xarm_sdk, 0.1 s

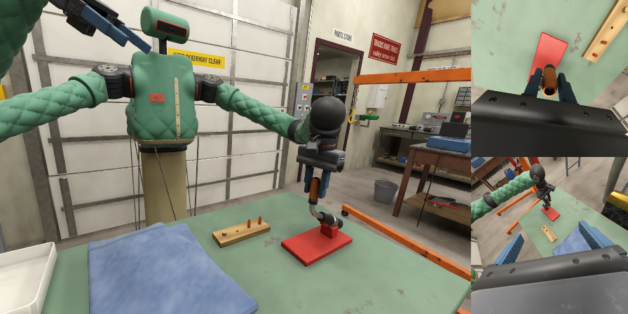R 752 -120 1378, 25 78 -57, 93 -36 -8, 110. L 870 312 1044, 0 0 -100, -96 -28 0, 32. Camera 1272 -113 1276, -88 39 -26, 40 92 5
right.set_servo_cartesian([751.9, -120.0, 1378.0, -171.6, -54.9, 61.9])
right.set_gripper_position(850)
left.set_servo_cartesian([870.0, 311.5, 1044.2, -179.8, 0.2, -73.5])
left.set_gripper_position(249)

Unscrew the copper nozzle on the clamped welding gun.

right.set_servo_cartesian([751.1, -120.8, 1378.4, -171.6, -55.0, 61.9])
left.set_servo_cartesian([869.4, 310.7, 1046.7, -179.4, 0.1, -73.6])
left.set_gripper_position(279)
